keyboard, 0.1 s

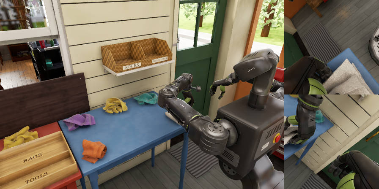R 476 611 1132, -6 100 4, -69 -7 72, 40, tips 15 19 124, 21 74 125, 4 74 125, -12 75 121, -28 76 109. L 267 695 1091, -42 86 -27, -72 -50 -47, 27, tips 15 -26 124, 21 -67 125, 4 -67 125, -12 -68 122, -28 -70 109. Base. Camera 1536, -1 46 89, 100 2 0

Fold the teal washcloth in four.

L> d4 r2 w2 z9 thumb 0 6 0 index 0 -7 0 middle 0 -7 0 ring 0 -7 0 little 0 -7 0
